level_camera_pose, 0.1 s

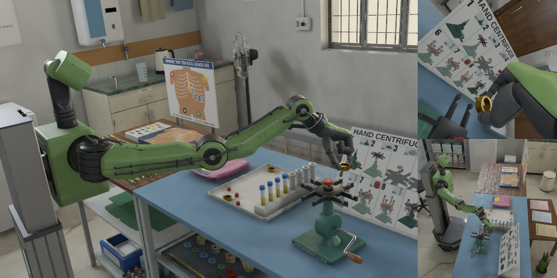R 352 538 1183, 20 90 -38, 88 1 47, 15, tips 14 27 124, 15 69 125, 6 45 63, -10 43 56. Base. Camera 791, -3 33 94, 100 10 0
R588635546520590462588501547015t500500500i500500500m500500500r500500500 B500500500

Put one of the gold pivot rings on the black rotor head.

R588637546519590461589501546000t502512497i503489497m500499500
